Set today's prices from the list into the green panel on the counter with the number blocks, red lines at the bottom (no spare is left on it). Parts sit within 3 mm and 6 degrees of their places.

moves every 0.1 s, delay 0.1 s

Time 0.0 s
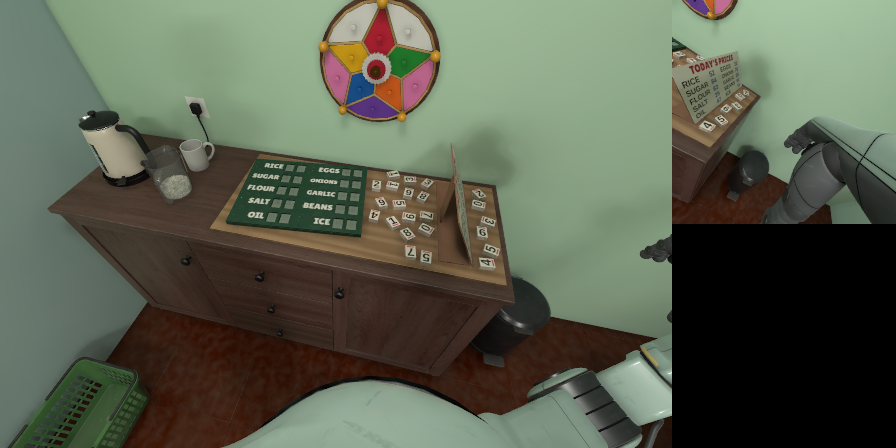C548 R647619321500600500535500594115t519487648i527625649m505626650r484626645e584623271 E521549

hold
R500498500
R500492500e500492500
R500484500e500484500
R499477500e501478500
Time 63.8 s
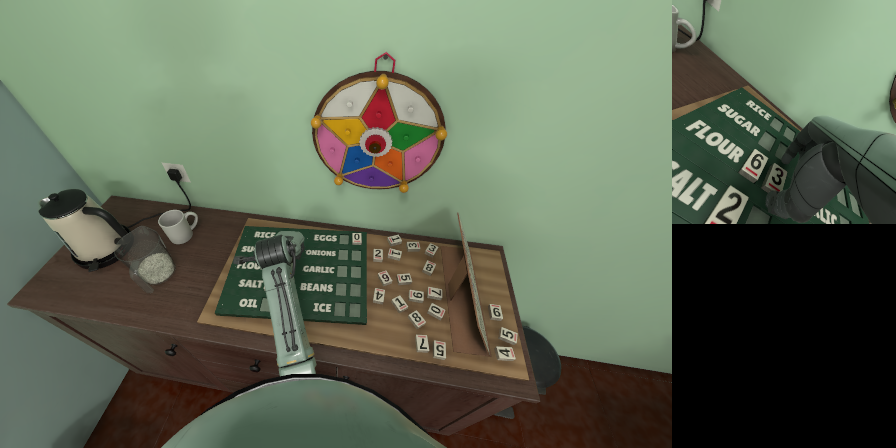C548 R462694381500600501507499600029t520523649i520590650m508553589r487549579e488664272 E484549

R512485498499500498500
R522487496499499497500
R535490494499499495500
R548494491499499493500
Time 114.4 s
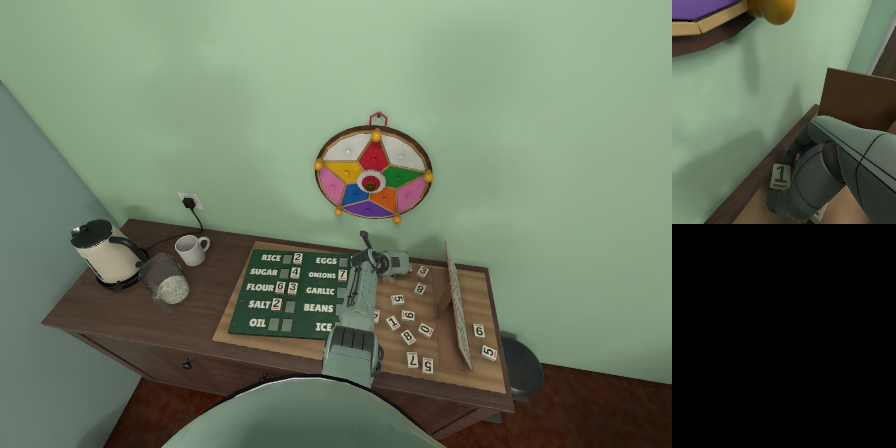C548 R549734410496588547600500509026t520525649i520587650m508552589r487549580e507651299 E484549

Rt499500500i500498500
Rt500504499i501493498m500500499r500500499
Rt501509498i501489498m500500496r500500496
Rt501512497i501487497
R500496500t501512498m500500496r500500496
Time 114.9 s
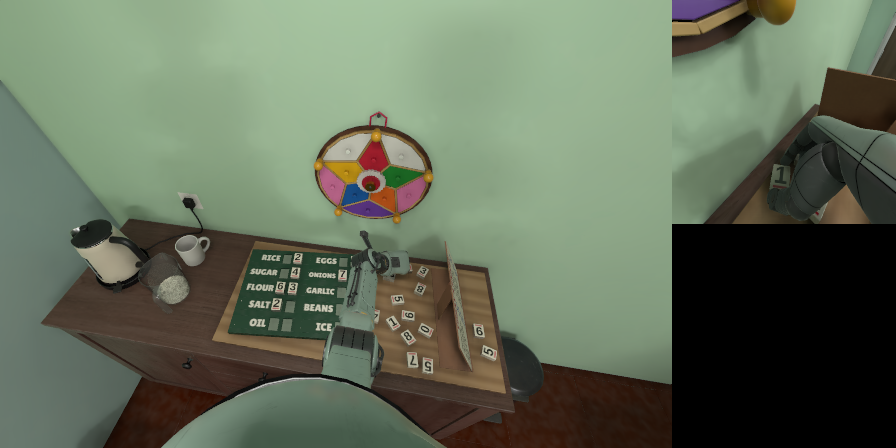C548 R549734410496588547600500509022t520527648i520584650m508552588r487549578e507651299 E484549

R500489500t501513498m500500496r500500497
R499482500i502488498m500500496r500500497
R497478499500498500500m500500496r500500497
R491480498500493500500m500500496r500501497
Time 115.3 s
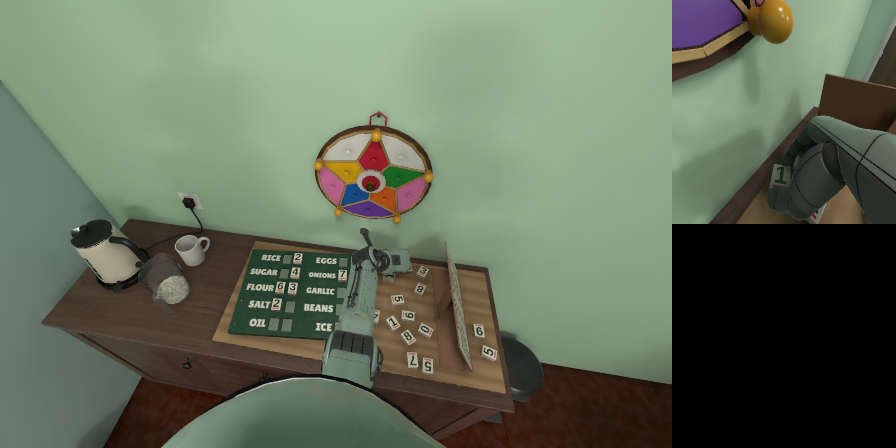C548 R549729410496588547600500509021t520527649i520583650m508553583r487549574e506652297 E484549

R485483498500488500500
R478488495500482500500m500500497r500501497
R473491494501477500500m500501497r500501497
R471495493501475501500
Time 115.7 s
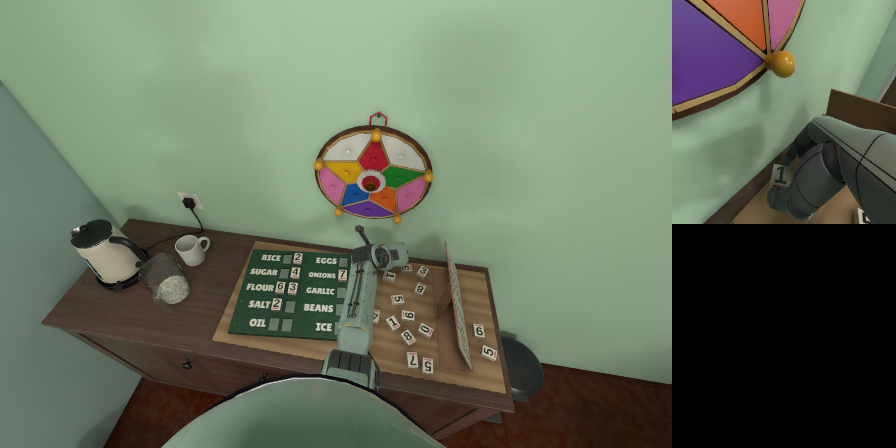C548 R542722408488589545596500527021t520528649i520583650m508553579r487550570e505657288 E484549

R471498493501475501500
R472500494501475501500m500501499r499501499
R472500495501475501500
R471501497501475501500
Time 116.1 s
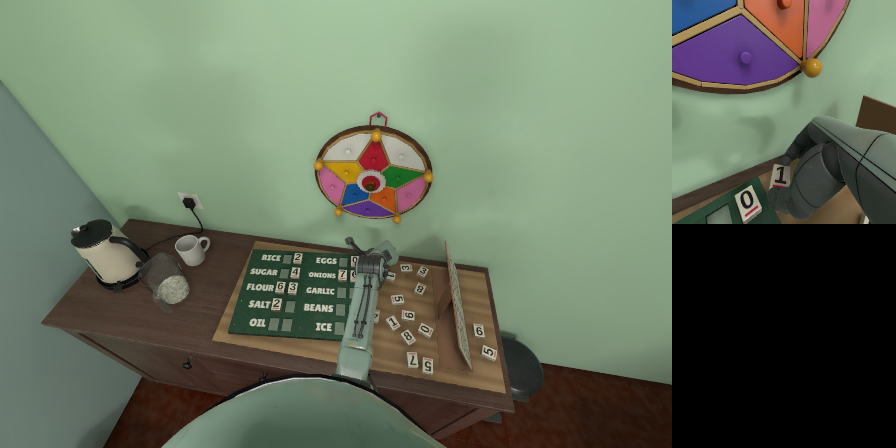C548 R528720405472588538580500560022t520528649i520583650m508554576r487551568e504661279 E484549

R471502498501475501500
R471503502500475501500
R470504509500474501500
R475506514500478500500
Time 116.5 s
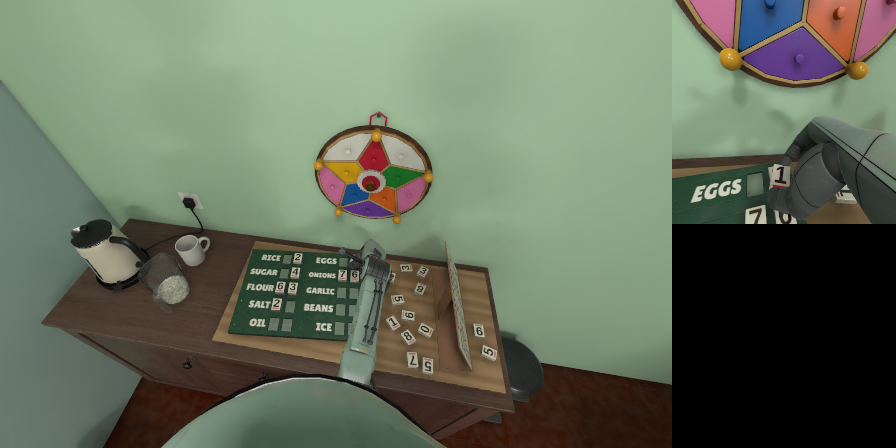C548 R515721404459588525552499585022t520528649i520583650m508554576r486552567e505661279 E484549

R484509516499485500500
R492509513499491500500
R496508508500495500500
R499507504500498500500
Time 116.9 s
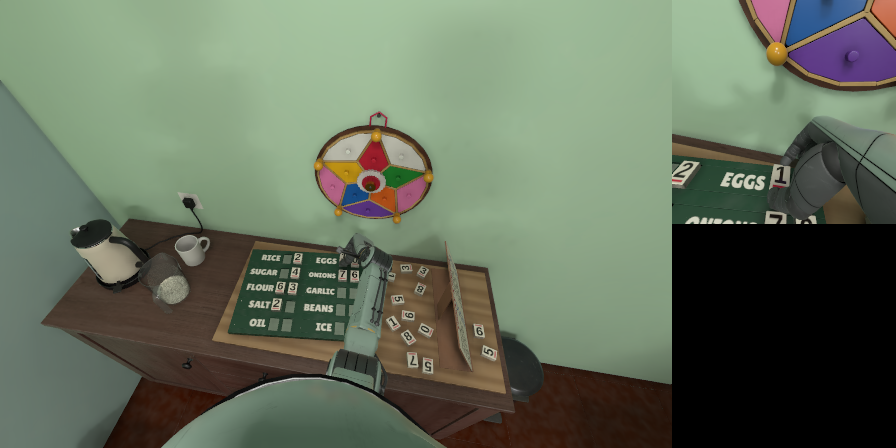C548 R507725409455588514529500596022t520528649i520583650m508554576r486552567e508656290 E484549

hold
R500501500500500500500
hold
hold
hold
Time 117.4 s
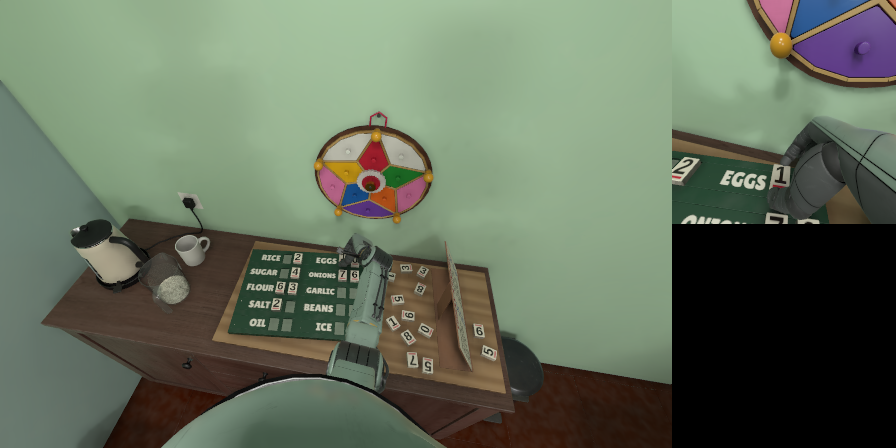C548 R506727410455588513527500596022t520528649i520583650m508554576r486552567e508654292 E484549

hold
R500499500
R500496500
R500493500
R499491499
R496490499
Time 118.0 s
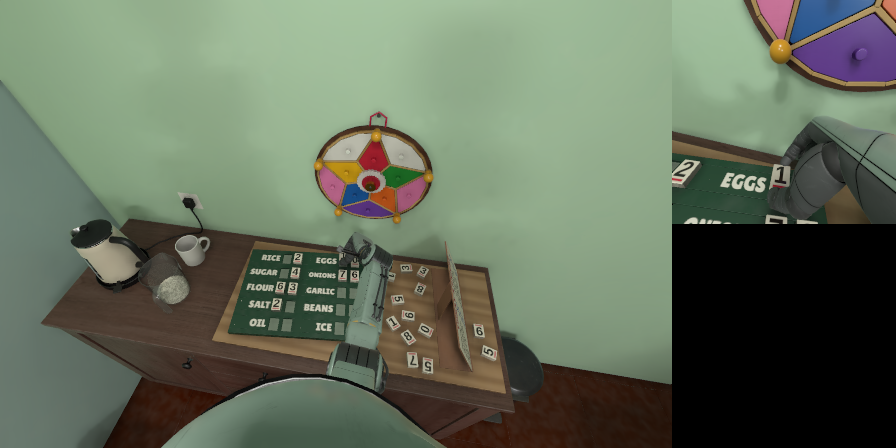C548 R506725410455588513527500596022t520528649i520583650m508554576r486552567e508655292 E484549

R491492497500500499500
R485495495501499498500
R478499493501499498500
R473503492502499498500
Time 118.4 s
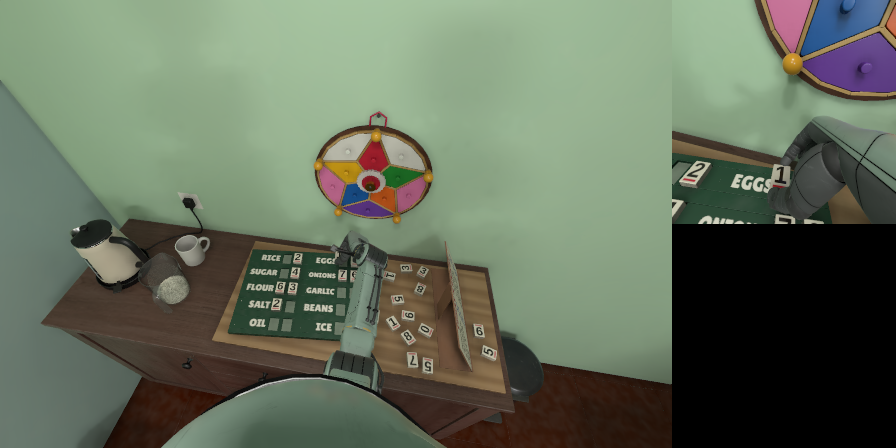C548 R501721409457589513526498596022t520528649i520583650m508554576r486552567e506657289 E484549

R475507492502499498500
R479510493501499498500
R487510496
R494510497
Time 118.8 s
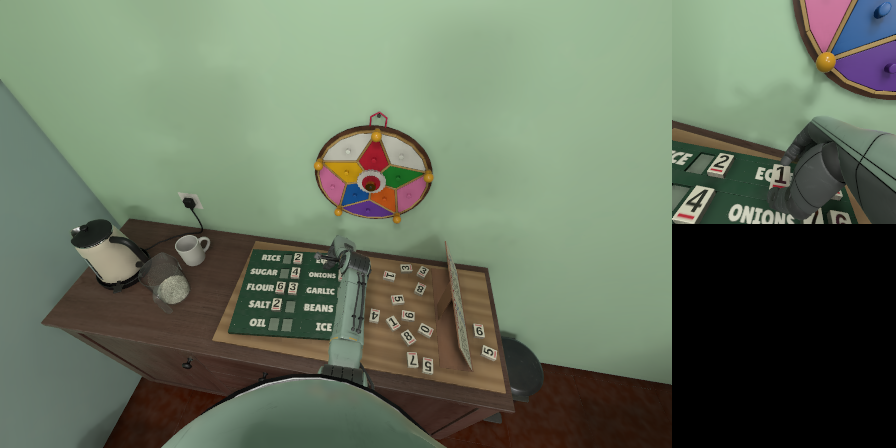C548 R492725406459590514525496597022t520528649i520583650m508554576r486552567e501659284 E484549

R497505499
R499502500
hold
hold
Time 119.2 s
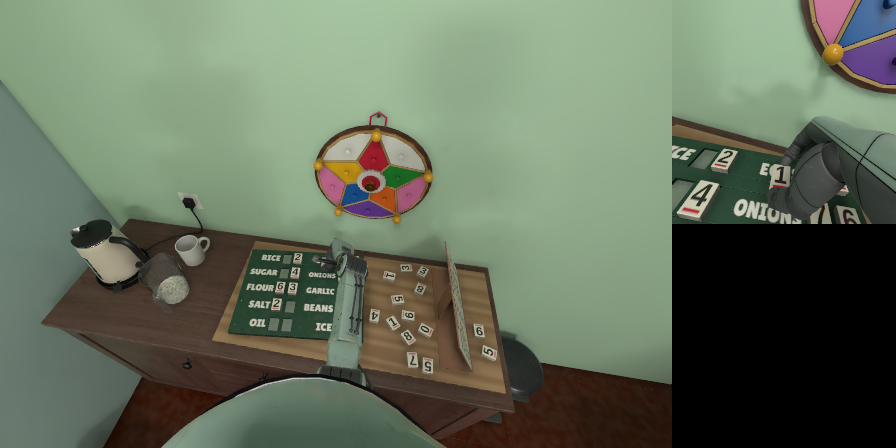C548 R490727405459590514525496597022t520528649i520583650m508554576r486552567e501660283 E484549

R500503500
R500507499
R500507499
R500505500
hold
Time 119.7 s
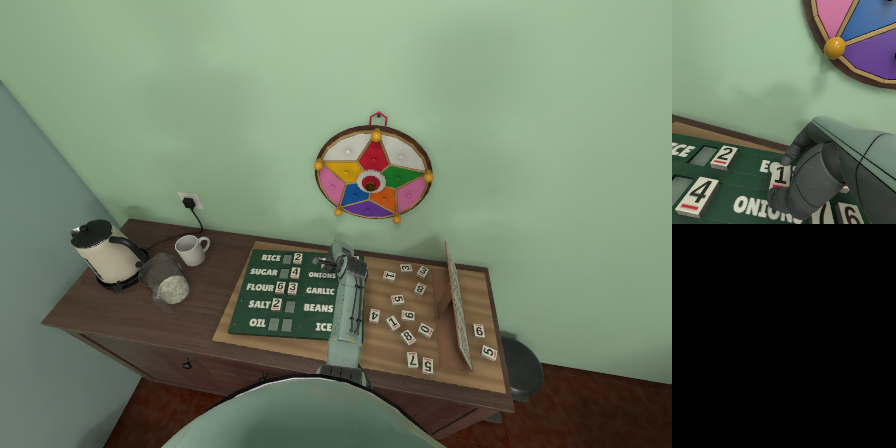C548 R490729405459590514525496597022t520528649i520583650m508554576r486552567e501659284 E484549

R500502500
hold
hold
R500501500t500509498i501491498
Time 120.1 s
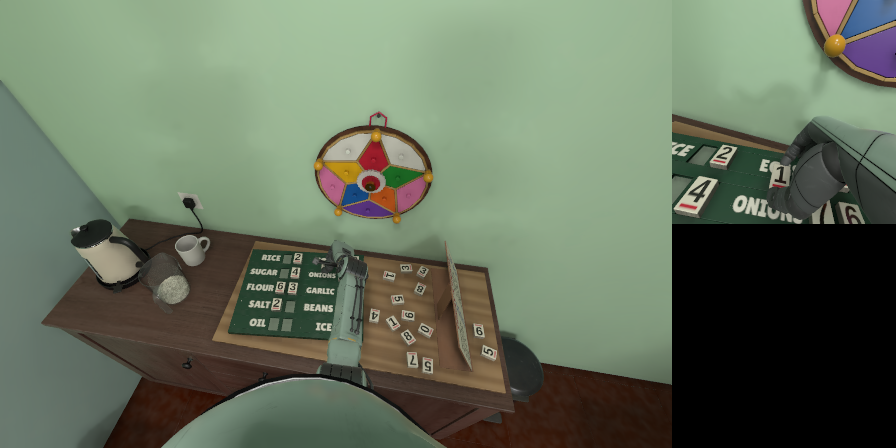C548 R491730405459590514525496597022t521528649i520583650m508554576r486552567e501659284 E484549

R500500500t500503499i500497499
Rt500499500i500501500
hold
Rt500499500i500501500
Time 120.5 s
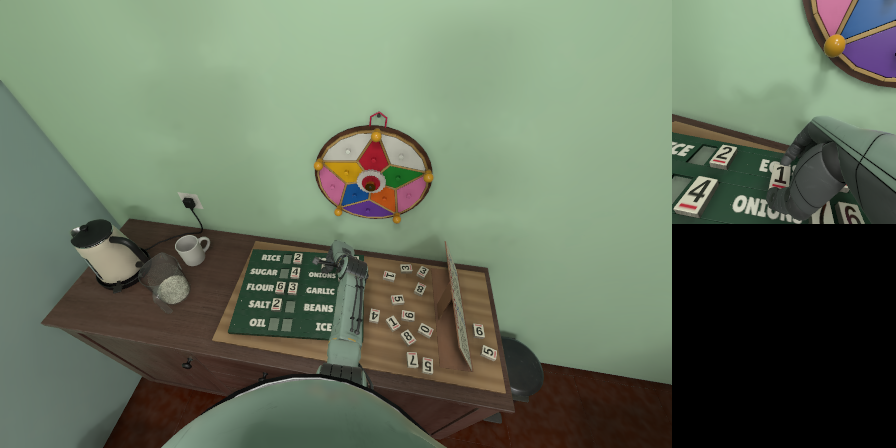C548 R491730405459590514525496597024t521527648i520584650m508554576r486552567e501659284 E484549

Rt500499500
Rt500497500i500503500
Rt500495500i500505500m500499504r500499503
Rt499496500i500504500m500498508r500499506
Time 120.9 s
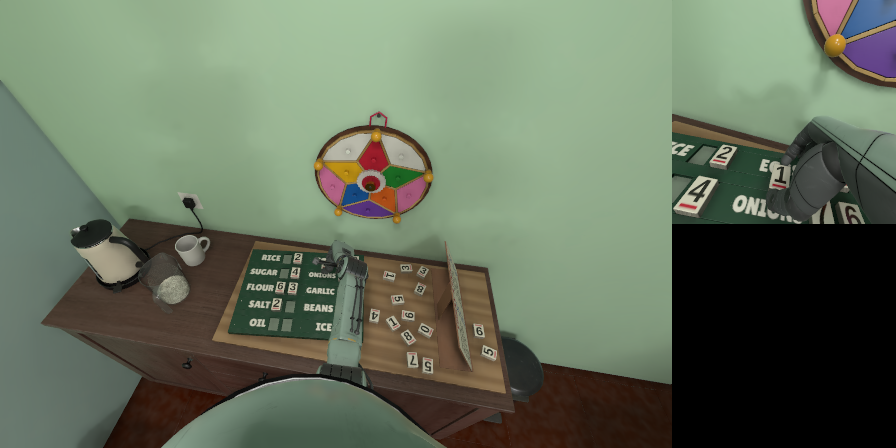C548 R491730405459590514525496597027t521524649i520587650m508554576r486552568e501659284 E484549

Rt499499500m500498509r501499506
Rm500499509r501499507
Rm500500506r500499506
R500497500r500498505
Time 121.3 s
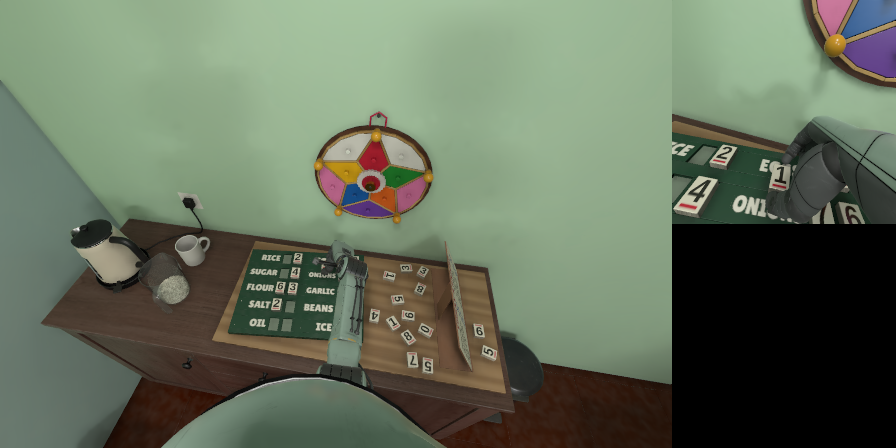C548 R491730405459590514525496597030t520522649i520590650m508552587r487550575e501659284 E484549

R500492500r500499503
R500487500500500499500m500500501
R499485499499500497500
R498486500498499493500
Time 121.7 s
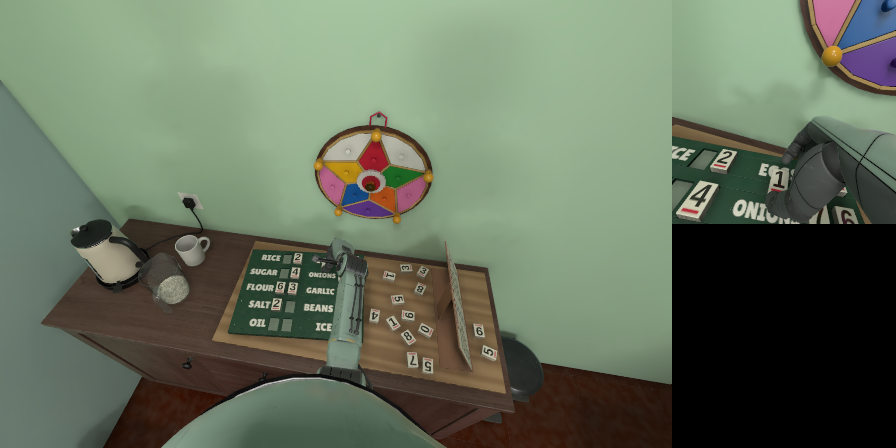C548 R491726405460591514525496597030t520522649i520590650m508552589r487549579e501660283 E484549

R497487501497498488500
R496490502495496482500
R494494502493495477500
R493496501493495473500
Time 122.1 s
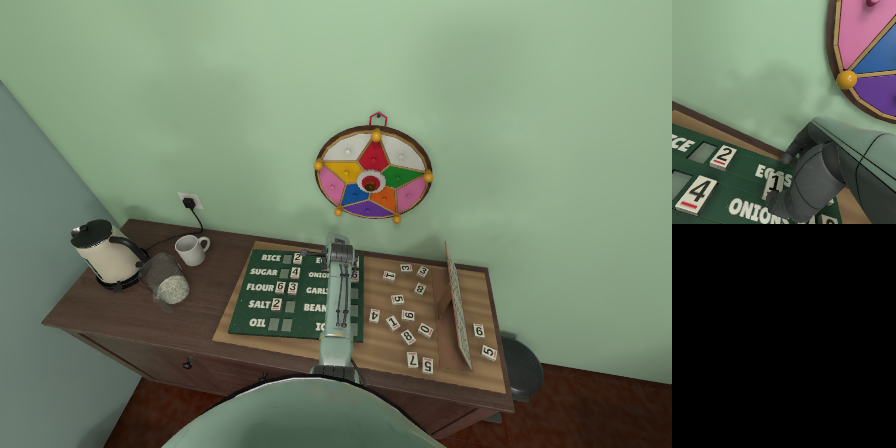C548 R490721405480598508520496598030t520522649i520590650m508552589r487549579e498659284 E484549

R493498501494495470500
R493500500494494469500
R493501500495494471500
R494501500496495475500
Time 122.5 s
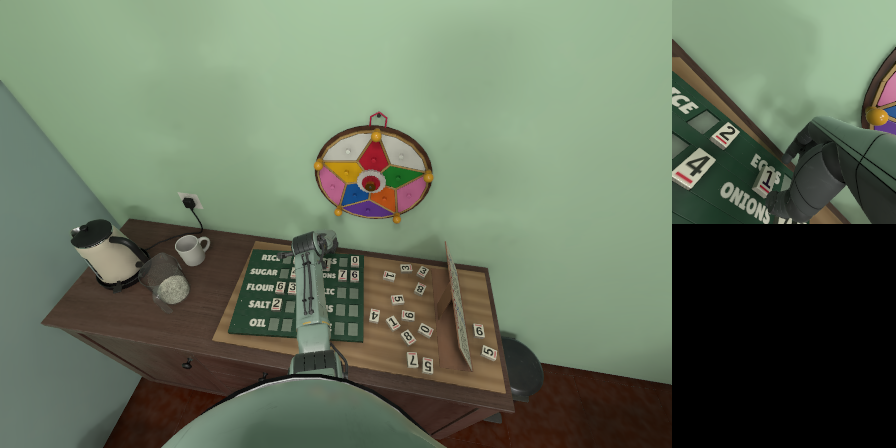C548 R489720405524597499511498599030t520522649i520590650m508552589r487549579e490657290 E484549

R496501500498497480500
R497502500499498486500
R498501500499498493500
R500501500499499497500
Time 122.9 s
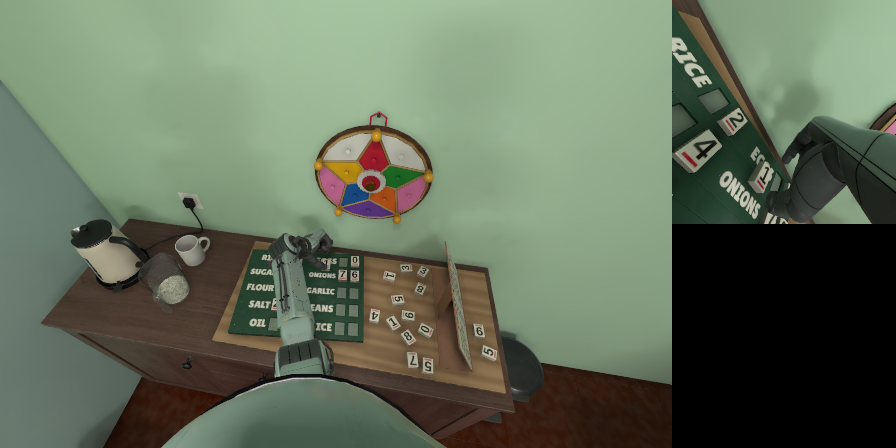C548 R489721405549587498506499600030t520522649i520590650m508552589r487549579e484654293 E484549

hold
hold
hold
R500507500500502500500
R500514500500503500500
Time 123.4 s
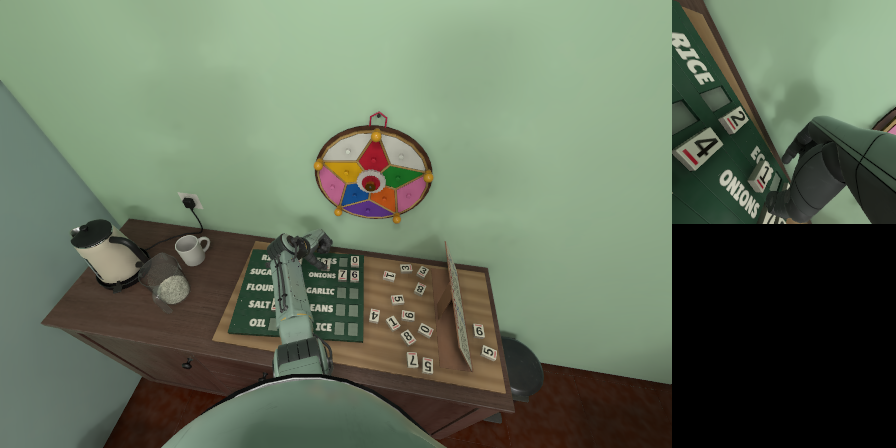C548 R489721405550587497506500600030t520522649i520590650m508552589r487549579e483654294 E484549

R500516501500502500500
R500515501
R500512500
R500509499
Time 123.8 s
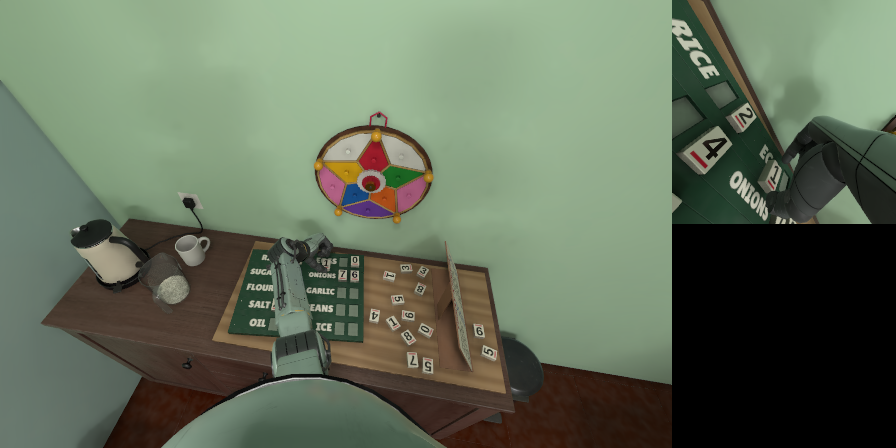C548 R489727405550586496509500600030t520522649i520590650m508552589r487549579e482652297 E484549

R500504500
hold
hold
hold
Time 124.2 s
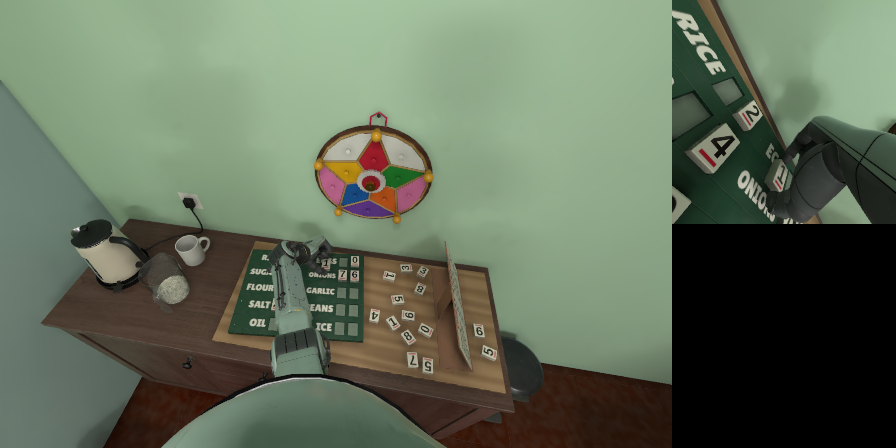C548 R489730405550586496509500600030t520522649i520590650m508552589r487549579e482651298 E484549

Rt500503500i500496500
Rt500505500i500495500
Ri500495500
Rt499504500i500495500
Rt499503500i500495500
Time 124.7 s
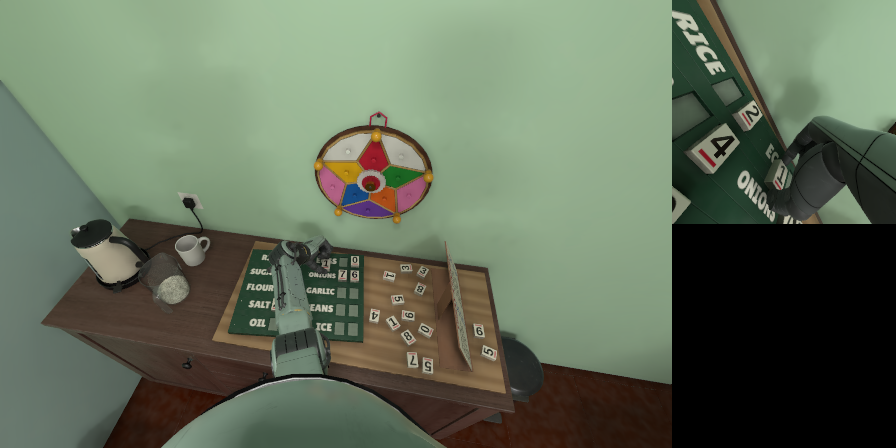C548 R489730405550586496509500600024t520526649i520586650m508552589r487549579e482651298 E484549

Rt500499500i500499500
Rt500504499i500495499m500500499r500500499
Rt501509498i501490498m500500496r500500496
Rt501513497i501488497
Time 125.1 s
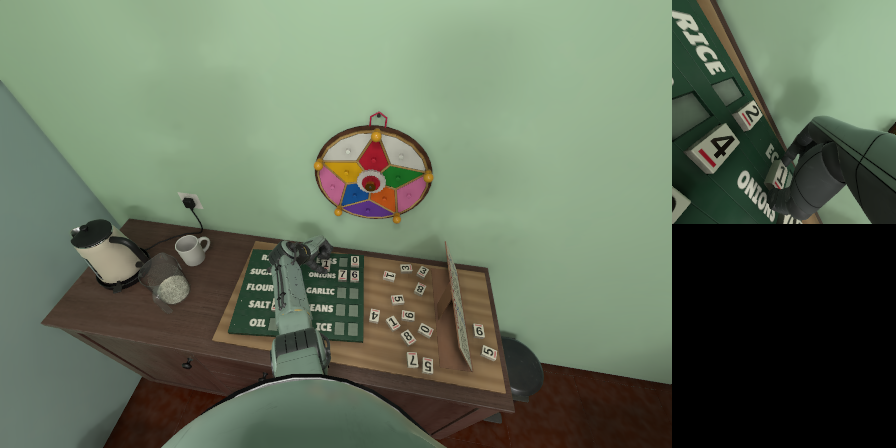C548 R489730405550586496509500600022t520527648i520584650m508552589r487549579e482651298 E484549

Rt501512498m500500496r500500496
R500497500t501513498i502487497m500500496r500500497
R500492500m500500496r500500497
R501488500m500500496r500501497
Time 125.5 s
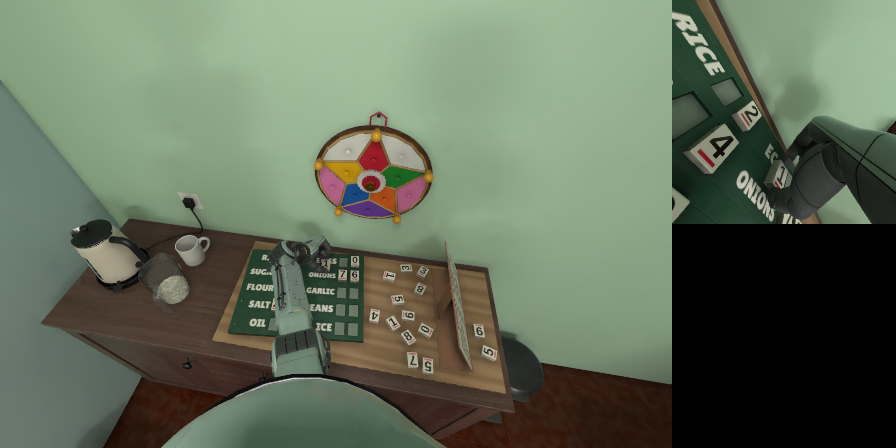C548 R489729405550586496509500600020t520528648i520583650m508552583r487549574e482651297 E484549

R503486501m500500496r500501497
R508486502
R515489505500499500500m500500497r500501497
R523494507
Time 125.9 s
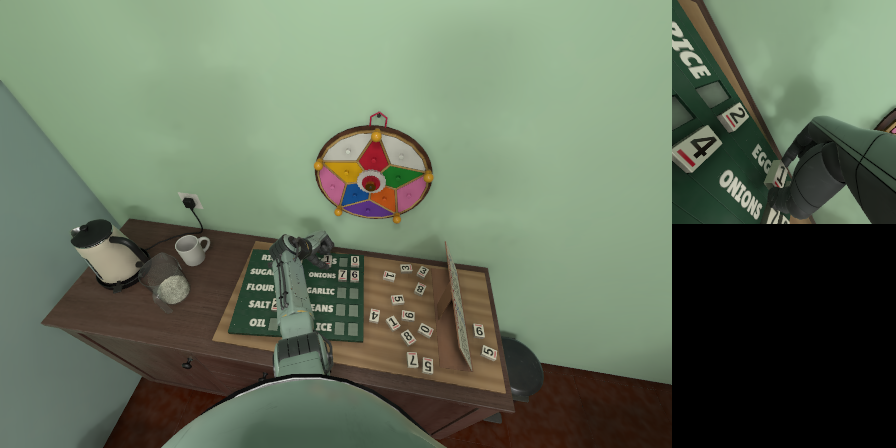C548 R491723406550587496508500600020t520528649i520583650m508552579r487550571e483652296 E484549

R528499510500498500500m500501498r500501497
R526503510
R519507506500499500500
R511510503
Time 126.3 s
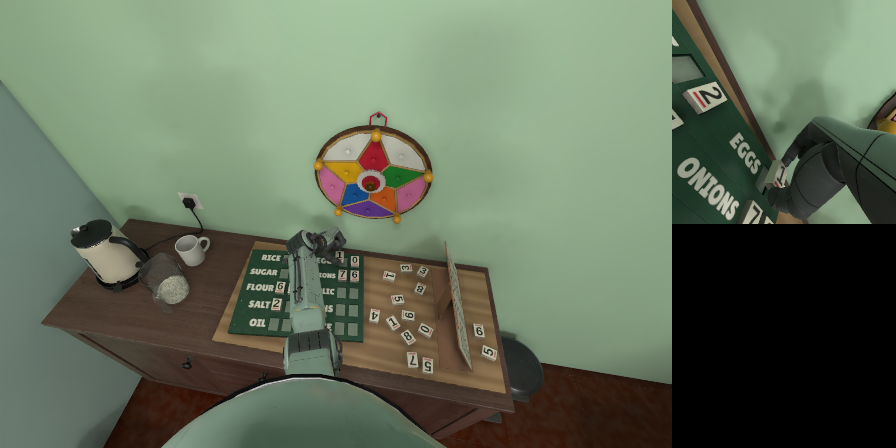C548 R502723410550587497506500600021t520528649i520583650m508553576r487551568e487652298 E484549

R506509502
R502506501
R500503500
R500501500
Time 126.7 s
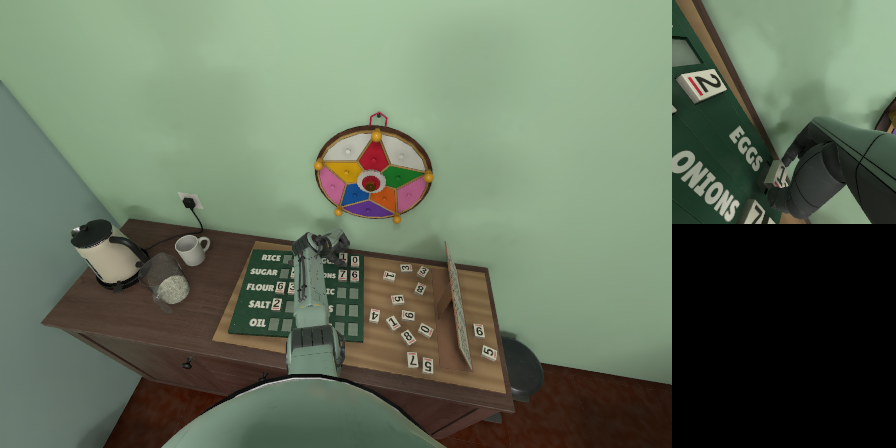C548 R505727411550587497506500600021t520528649i520583650m508553576r487551567e489651300 E484549

hold
hold
R500502500
R501505500501501500500
R501506500
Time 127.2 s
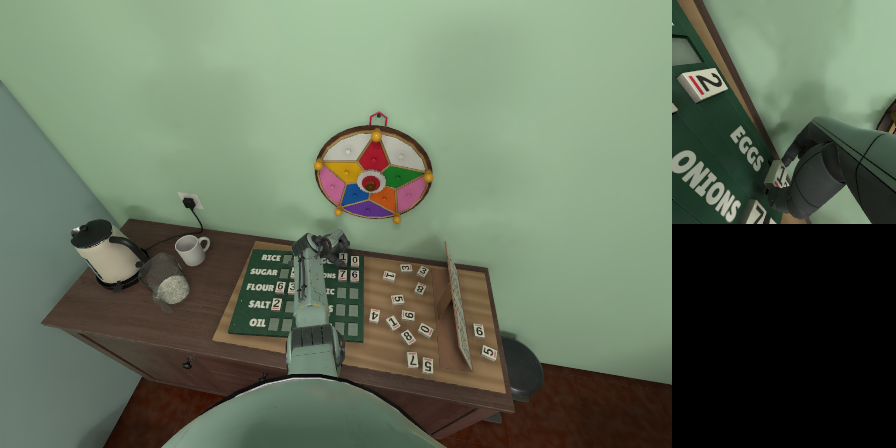C548 R505727411550586497506500600021t520528649i520583650m508553576r487551567e489650300 E484549

R500506500
R500505500
R500504500
R500503500
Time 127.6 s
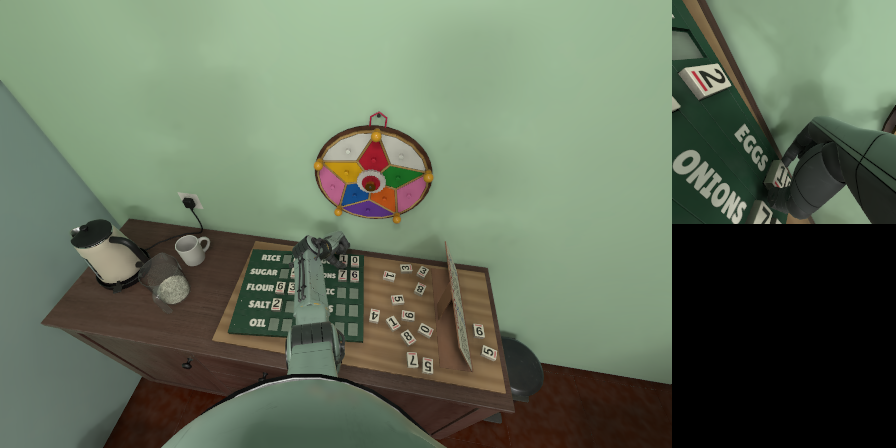C548 R505730411550587498507499600021t520528649i520583650m508553576r487551567e489650301 E484549

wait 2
Rt501510498i501491498m500501499r500501500
R500499500t500503500i500497500m500501500
Rt500499500i500501500m500499500r500499500
Rm500499501r500499500
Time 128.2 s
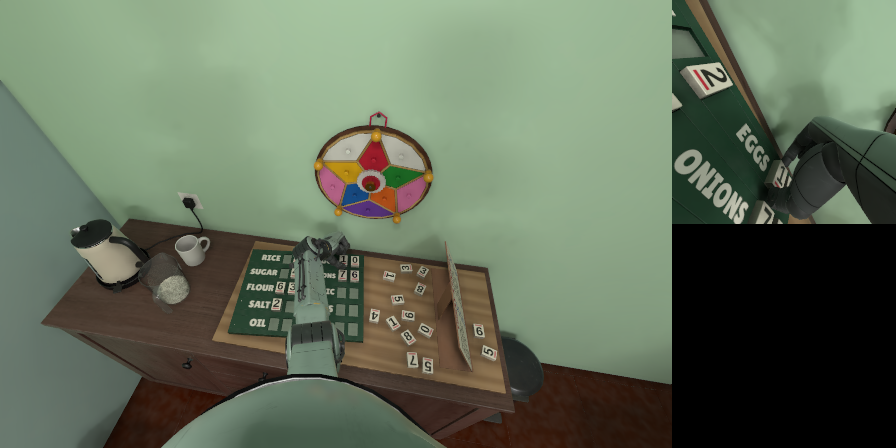C548 R505730411550587498507499600022t520528649i520583650m508554576r487552567e489650301 E484549

Rt500499500
Rt500499500i500501500
Rt500497500i500503500
Rt500496500i500505500
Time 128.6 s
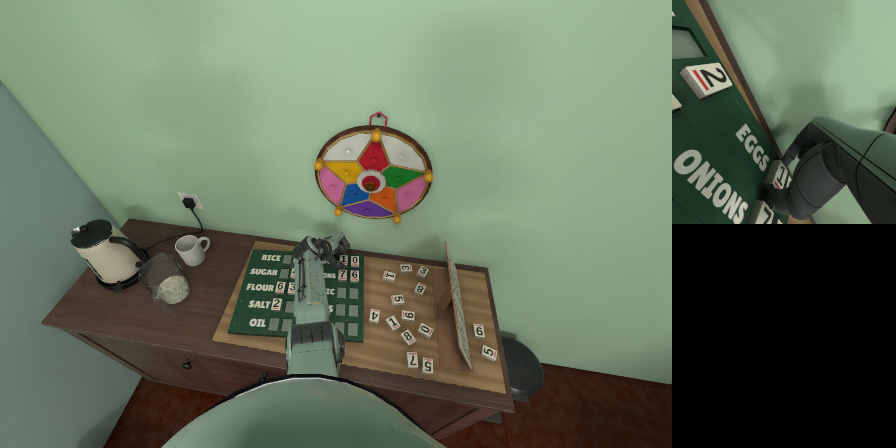C548 R505730411550587498507499600024t520526649i520585650m508553577r487551567e489650301 E484549

Rt500497500i500503500m500500502r500500502
Rm500499506r500499506
hold
Rm500500507r500499506
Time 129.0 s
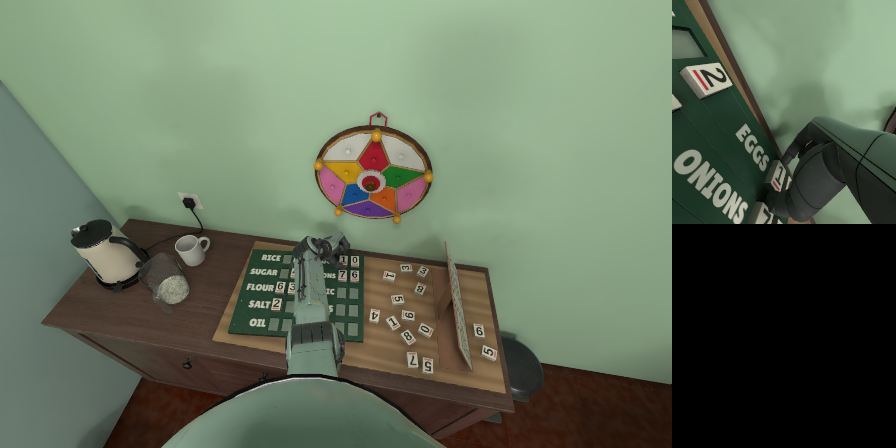C548 R505730411550587498507499600029t519523649i520589650m508553579r487550570e489650301 E484549

Rr500499504
hold
R500496500
R500491499
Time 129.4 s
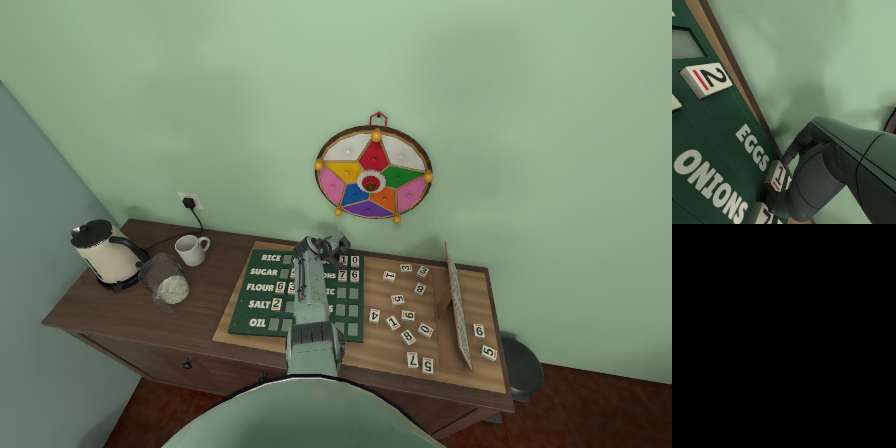C548 R505730411550587498507499600029t519523649i520589650m508552586r487549576e489650301 E484549

R500487498m500500501r500500501
R501485497m500500502r500500502
R504485494500499500500m500500503r500500503
R509487489500498500500
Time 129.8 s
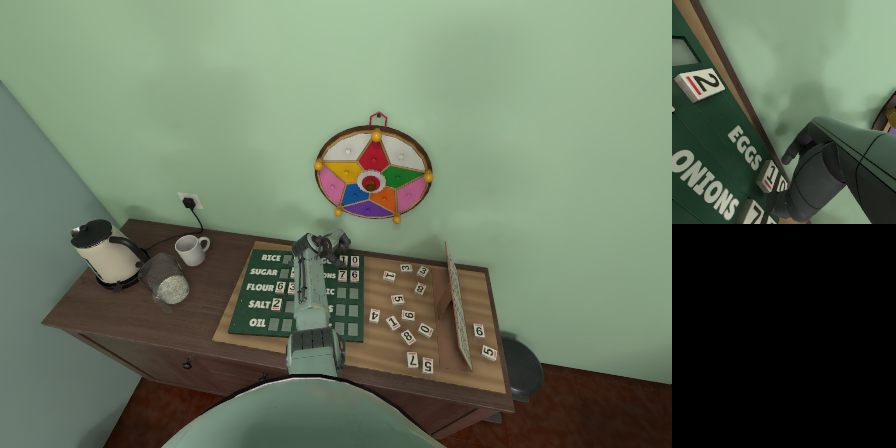C548 R505725410550587498506499600029t519523649i520589650m508552587r487549577e489652298 E484549

R516491483499496501500m500500502
R524494478499495503500r500500501
R534497476500494504500
R545499477500492505500
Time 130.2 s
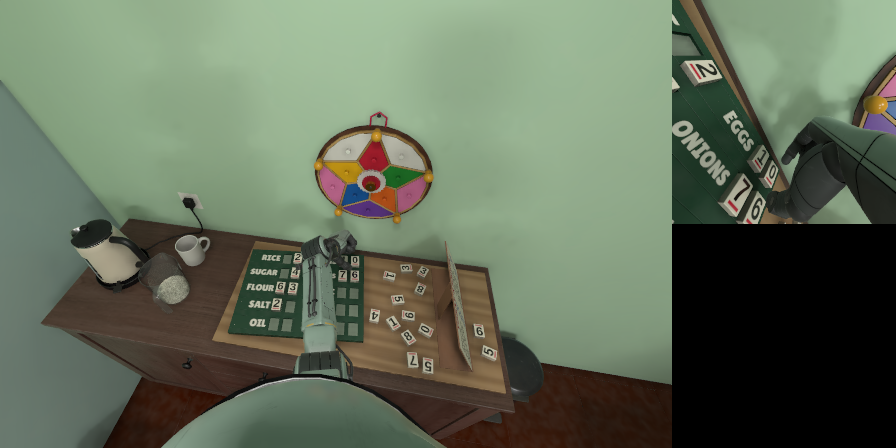C548 R512721403548588500501499600029t519523649i520589650m508552589r487549579e494658288 E484549

R552499483500492507500
R555499490499493507500
R556500498499494507500
R556502505499494507500
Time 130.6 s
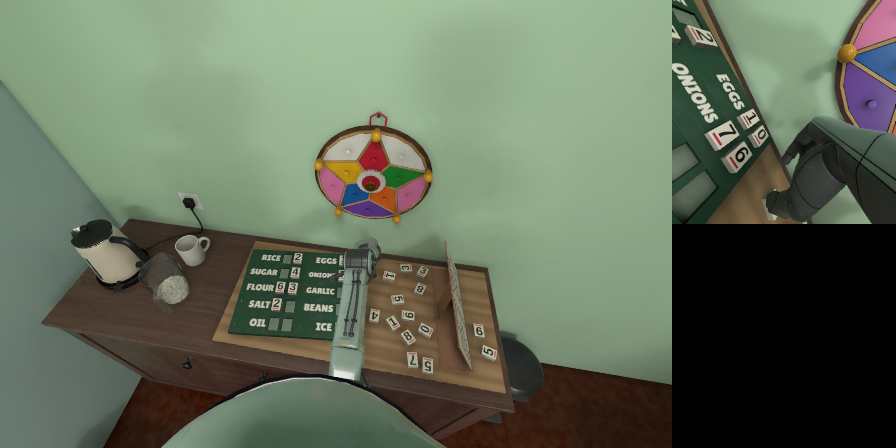C548 R533720396539592505489499599029t519523649i520589650m508552589r487548580e503661279 E484549

R552503511499494506500
R547504515499495506500
R537506514499496505500
R525509511499497503500
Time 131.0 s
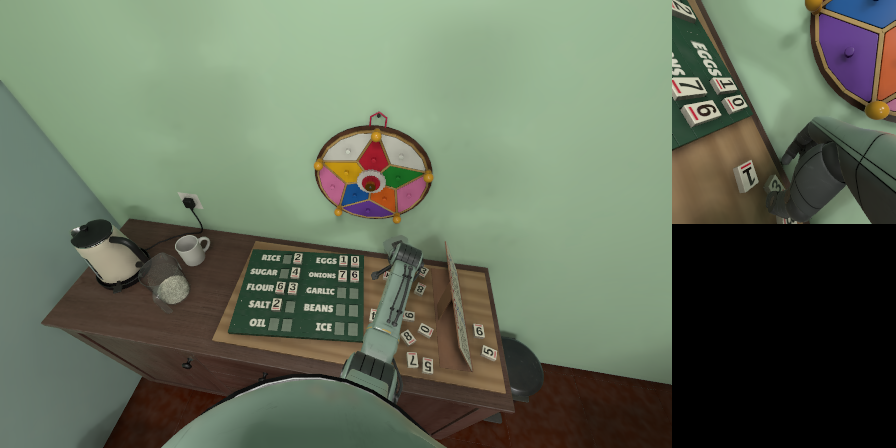C548 R555722400529596506481499598029t519523649i520589650m508552589r487548580e516655289 E484549

R514510508500498502500
R506509504
R502506501
R500503500
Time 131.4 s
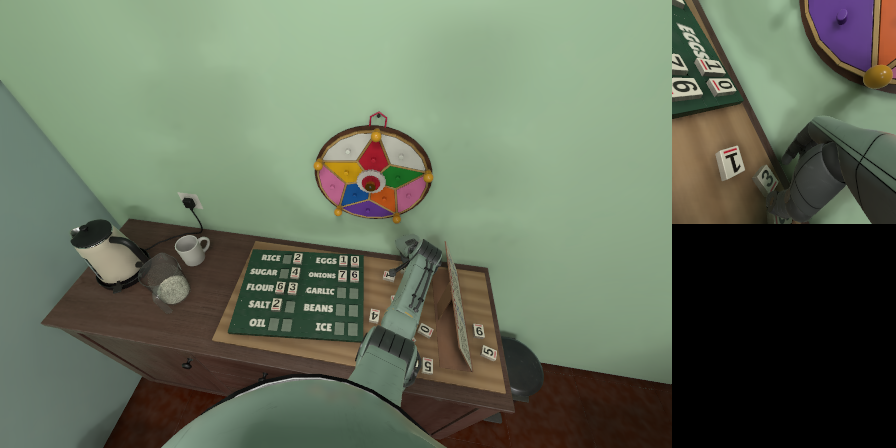C548 R563726404525597507478499597029t519523649i520589650m508552589r487548580e523648297 E484549

hold
hold
R499503500t500503500i500498500
R499505500499499500500t500502500i500499500
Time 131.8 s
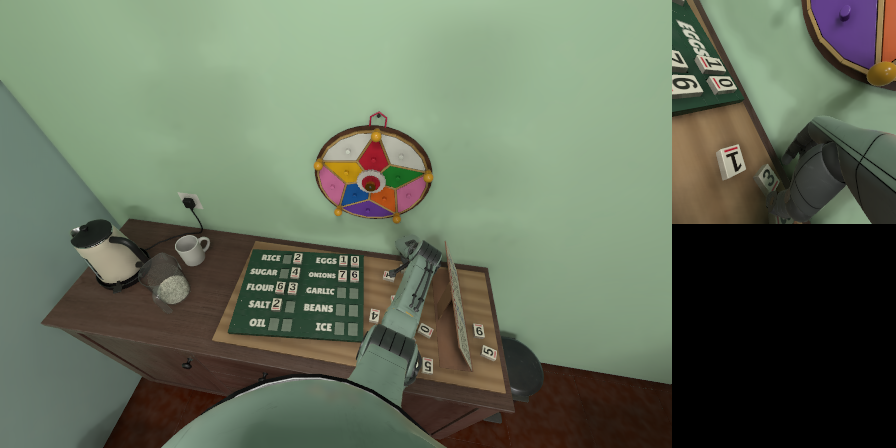C548 R563727404525597507478499597029t519523649i520589650m508552589r487548580e523648297 E484549

R499507500t500506499i500495499m500500499r500500499
R500507500500500500500t500501500i500499500m499500500r500499500
R500509500t500501500i500499500r500499500
R500509500t500505499i500495499m500500499r500500499
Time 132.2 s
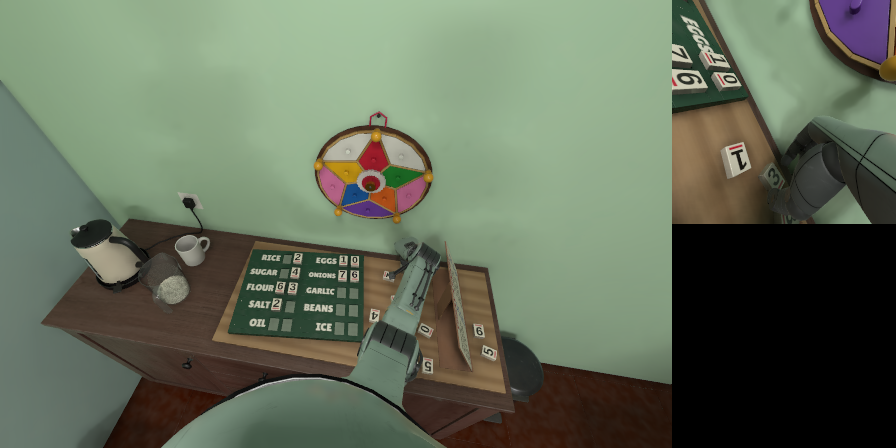C548 R563730404525597506477500597024t520526648i520586650m508552589r487548579e524647299 E484549

R500508500t500499500i499501500m500500501r500501500
R500507500t500504500i500496500m501500500r500501499
Rt500498501i500502501m500500501r500500501
Rt500502500i500498500
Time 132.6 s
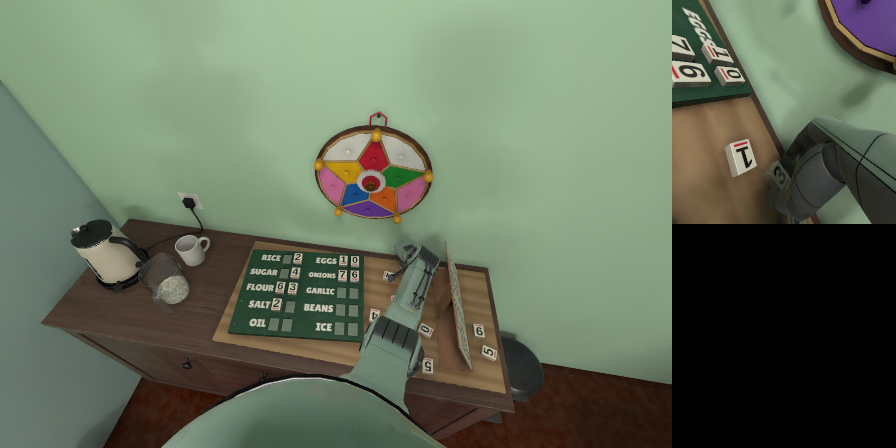C548 R563734404525597506477500597021t520528648i520585650m508552589r487549579e525645300 E484549

Rt500499500i500501500
Rt500499500
Rt500501500i500499500
Rt500505500i500496500
hold
Rt500504500i500496500
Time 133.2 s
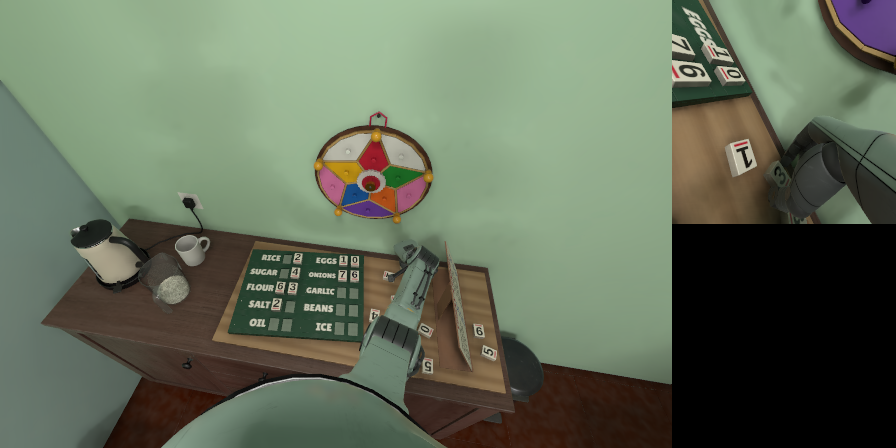C548 R563734404525597506477500597018t520531649i520583650m508552589r487548580e525645301 E484549

Rt500504500i500496500
Ri500495500
Rt500501500i500498500
Rt500506498i501494498m500500498r500500498
Rt501511497i502490497m500500496r500500496
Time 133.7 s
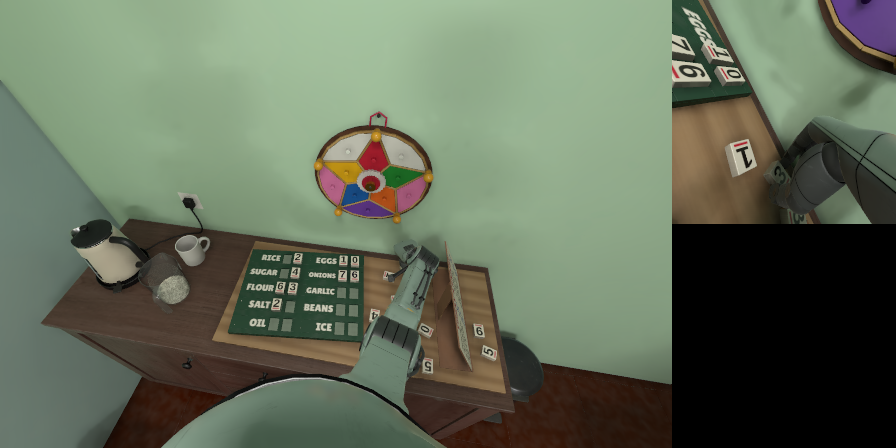C548 R563734404525597506477500597014t520533649i520580650m508552589r487548580e525645301 E484549

Rt501512497i502489497
R500499500t501512497i501489497m500500496r500500496
R500493500m500500496r500500497
R499486500m500500496r500500497
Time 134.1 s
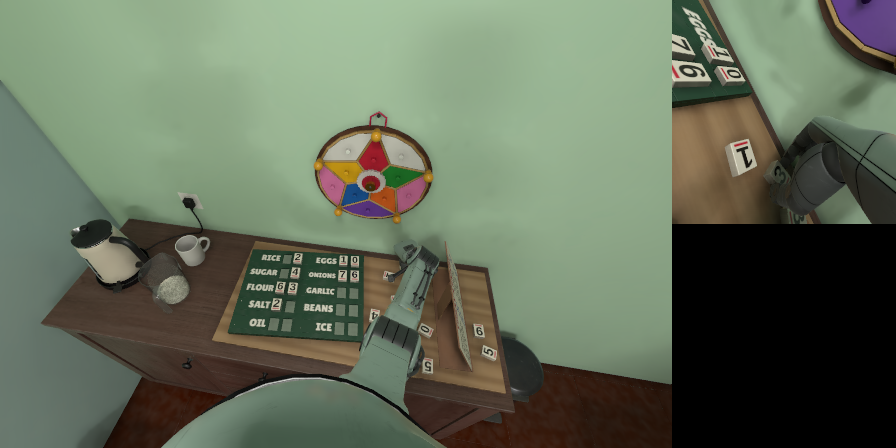C548 R563734404525597506477500597012t519534648i521579650m508552585r487548576e525645301 E484549

R498480499500501500500t502512497m500500496r500501497
R496478498500503500500
R491480496500508500500m500500496r500501497
R484485494500513500500
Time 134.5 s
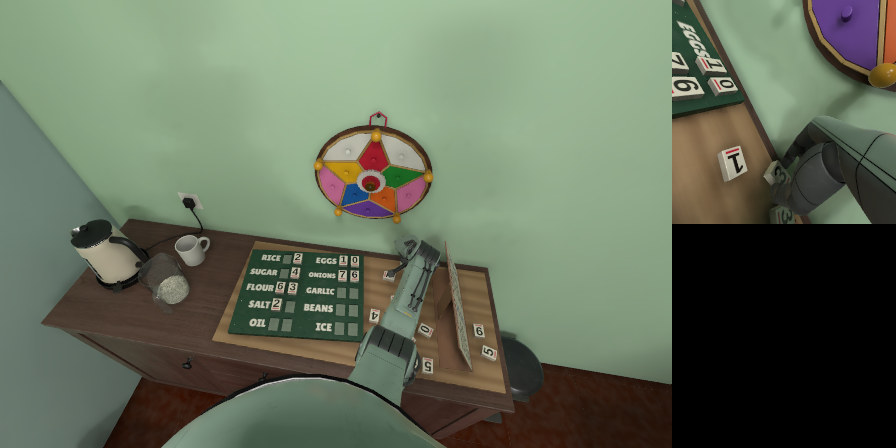C548 R562726404525597506479499598012t519534648i520579649m508552580r487549572e522649297 E484549

R478491492500517500500m500501497r500501497
R475495491499519500500
R474497491499520500500
R474498491500521500500m500501499r500502499
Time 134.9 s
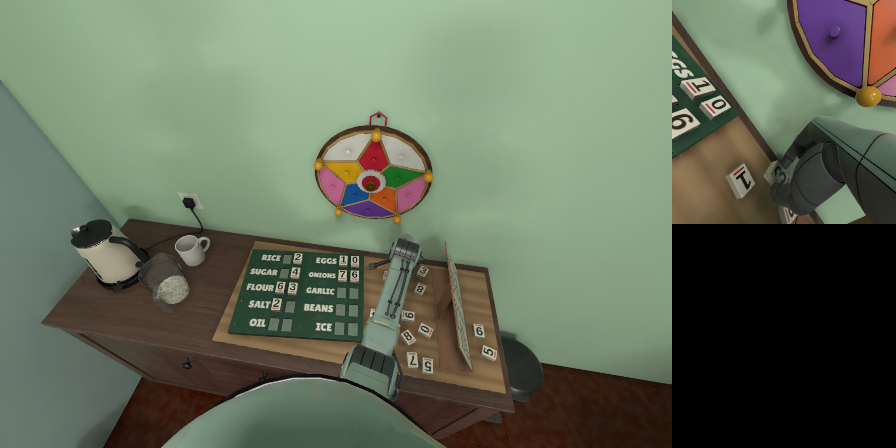C548 R553721400525597500503500600012t519534648i520579649m508553577r487550569e513655290 E484549

R473500490500521500500
R472500489500522500500
R471500489499523500500
R470500489499524500500
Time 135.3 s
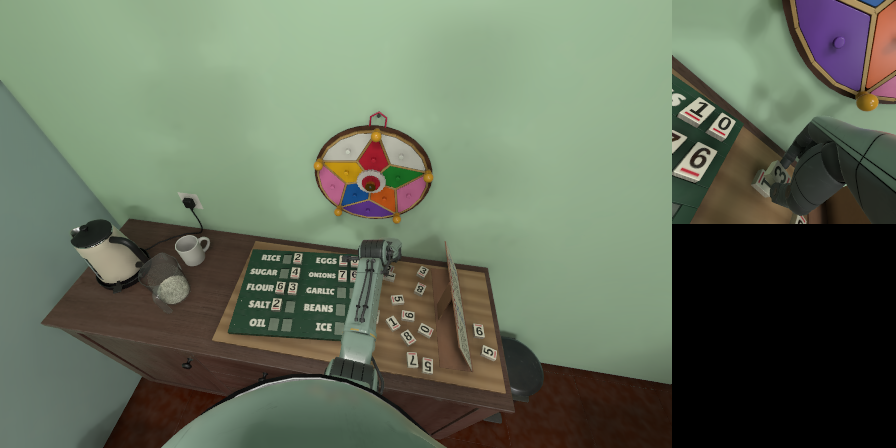C548 R542720395524597492535499594013t519534648i520579649m508554576r487552568e505658286 E484549

R468500489500526499500
R466501487499528500500
R464501486499530500500
R462501485499531500500
